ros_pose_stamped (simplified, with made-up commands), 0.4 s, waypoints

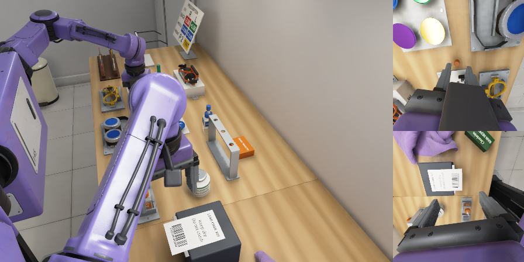R 378 -273 187, 0 0 -100, -99 -12 0, 94. L 426 303 46, -1 0 -100, -93 36 0, 35. Base. Camera 308 -641 626, 27 74 -61, 94 -35 -1
right_pose: {position: {x: 0.3777, y: -0.2727, z: 0.1869}, orientation: {x: 0.749, y: -0.663, z: 0.001, w: 0.000}}
right_gripper: {position: 0.0939}
left_pose: {position: {x: 0.4256, y: 0.3032, z: 0.0461}, orientation: {x: 0.567, y: -0.824, z: -0.001, w: 0.003}}
left_gripper: {position: 0.0350}
base: {forward: 0.0000, left: 0.0000, turn_left: 0.000}

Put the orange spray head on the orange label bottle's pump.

right_pose: {position: {x: 0.3776, y: -0.2726, z: 0.1870}, orientation: {x: 0.749, y: -0.663, z: 0.001, w: 0.000}}
left_pose: {position: {x: 0.4266, y: 0.3023, z: 0.0416}, orientation: {x: 0.565, y: -0.825, z: 0.002, w: 0.001}}
